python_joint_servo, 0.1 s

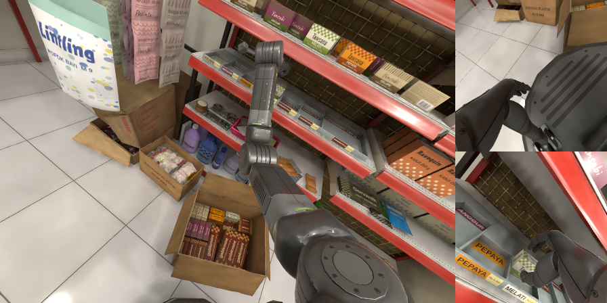R joints 82 39 16 75 -34 -81 22, 578 -743 826, -1 -54 -84, 25 -81 52, 49, tips 15 15 124, 23 79 125, 6 79 125, -10 41 64, -21 38 58. L joints -26 14 -14 121 10 -47 2, 170 131 304, -35 -13 -93, -91 28 31, 96, tips 15 12 123, 21 -106 124, 4 -106 125, -13 -107 122, -28 -104 102. Torso joints 27. Base. Head -48 29. Camera 287 -69 1050, 30 -65 -70, -66 -67 34
right.servo_j([1.439, 0.676, 0.273, 1.307, -0.599, -1.411, 0.379])
right.gripper.move(0.049)
right.move_thumb(0.015, 0.015, 0.124)
right.move_index(0.023, 0.079, 0.125)
right.move_middle(0.006, 0.079, 0.125)
right.move_ring(-0.010, 0.041, 0.064)
right.move_little(-0.021, 0.038, 0.058)
left.servo_j([-0.452, 0.244, -0.244, 2.117, 0.167, -0.820, 0.042])
left.gripper.move(0.096)
left.move_thumb(0.015, 0.012, 0.123)
left.move_index(0.021, -0.106, 0.124)
left.move_middle(0.004, -0.106, 0.125)
left.move_ring(-0.013, -0.107, 0.122)
left.move_little(-0.028, -0.104, 0.102)
torso.move(0.027)
base.move(0.000, 0.000, 0.000)
head.move(-0.839, 0.498)

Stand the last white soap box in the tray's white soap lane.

right.servo_j([1.394, 0.662, 0.270, 1.390, -0.610, -1.439, 0.388])
right.gripper.move(0.050)
right.move_thumb(0.015, 0.014, 0.124)
right.move_index(0.023, 0.078, 0.125)
right.move_middle(0.006, 0.080, 0.125)
right.move_ring(-0.010, 0.041, 0.066)
right.move_little(-0.021, 0.038, 0.059)
